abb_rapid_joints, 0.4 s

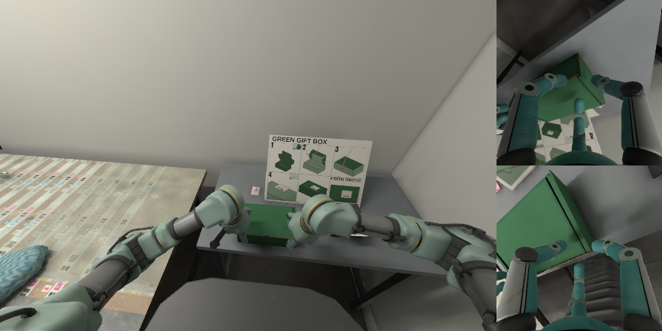R joints 59 37 -81 124 81 -107 -92, 435 -121 90, 29 9 -95, -82 -48 -30, 44, tips 0 -30 147, 26 16 147, -26 15 147. L joints 38 21 -54 121 88 -139 28, 439 70 93, 29 -9 -95, 4 100 -8, 44, tips 0 30 147, 26 -15 146, -26 -15 146. Torso joints 418. Base. Head 6 41. Camera 109 8 681, 75 8 -66, 10 -99 0
T_ROB_R: MoveAbsJ [58.6,37.4,-81.1,124.4,80.8,-106.7,-92.3], vmax, fine, tool0;
T_ROB_R: g_MoveTo 44.0;
T_ROB_R: Set_thumb [0.0,-30.0,146.6];
T_ROB_R: Set_index [26.2,15.6,146.9];
T_ROB_R: Set_middle [-25.6,14.5,146.5];
T_ROB_L: MoveAbsJ [38.4,21.1,-53.9,120.8,87.9,-139.3,28.2], vmax, fine, tool0;
T_ROB_L: g_MoveTo 43.6;
T_ROB_L: Set_thumb [0.0,29.8,146.9];
T_ROB_L: Set_index [25.8,-14.9,146.2];
T_ROB_L: Set_middle [-25.7,-15.1,146.4];
Set_torso [418.2];
Set_base [0.0,0.0,0.0];
Set_head [5.7,41.3];

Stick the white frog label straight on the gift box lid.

T_ROB_R: MoveAbsJ [58.9,37.4,-81.1,124.6,81.3,-106.9,-92.1], vmax, fine, tool0;
T_ROB_R: g_MoveTo 43.5;
T_ROB_R: Set_thumb [0.0,-30.6,147.0];
T_ROB_R: Set_index [26.3,15.4,146.8];
T_ROB_R: Set_middle [-25.7,15.3,146.7];
T_ROB_L: MoveAbsJ [38.9,21.1,-54.2,120.9,88.7,-139.7,28.9], vmax, fine, tool0;
T_ROB_L: g_MoveTo 43.9;
T_ROB_L: Set_thumb [0.0,30.0,147.0];
T_ROB_L: Set_index [25.3,-14.7,147.1];
T_ROB_L: Set_middle [-25.1,-14.7,146.8];
Set_base [0.1,0.1,0.0];
